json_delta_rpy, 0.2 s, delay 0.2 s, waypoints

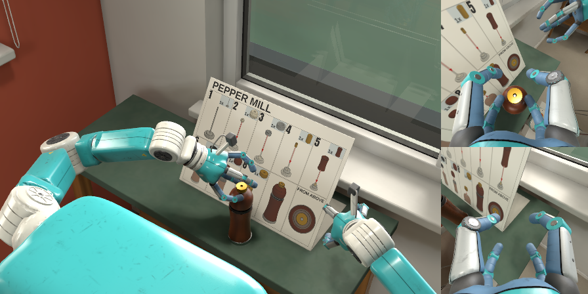R 488 -182 162, 63 43 -64, 3 -84 -54, 66, tips 0 -40 123, 40 0 123, 0 40 123, -39 0 123. L 454 49 192, 45 -66 -60, -35 -75 57, 57, tips 0 35 123, 35 0 123, 0 -35 123, -35 0 123. Camera -353 -406 1121, 63 41 -66, 54 -84 0

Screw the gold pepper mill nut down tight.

{"right": {"position": {"x": -0.2, "y": 0.4, "z": 0.0}, "rotation": {"roll": -0.4, "pitch": 0.1, "yaw": -0.1}, "grip": 0.82, "thumb": {"thumb_x": 0.0, "thumb_y": -19.2, "thumb_z": 0.0}, "index": {"index_x": 19.0, "index_y": 0.0, "index_z": 0.0}, "middle": {"middle_x": 0.0, "middle_y": 19.1, "middle_z": 0.1}, "ring": {"ring_x": -19.2, "ring_y": 0.0, "ring_z": 0.1}}, "left": {"position": {"x": -1.8, "y": 6.7, "z": 39.9}, "rotation": {"roll": -1.1, "pitch": 20.6, "yaw": 7.3}, "grip": 0.34, "thumb": {"thumb_x": 0.0, "thumb_y": -7.9, "thumb_z": -1.0}, "index": {"index_x": -10.0, "index_y": 0.0, "index_z": -2.0}, "middle": {"middle_x": 0.0, "middle_y": 8.8, "middle_z": -1.0}, "ring": {"ring_x": 9.5, "ring_y": 0.0, "ring_z": -1.7}}}
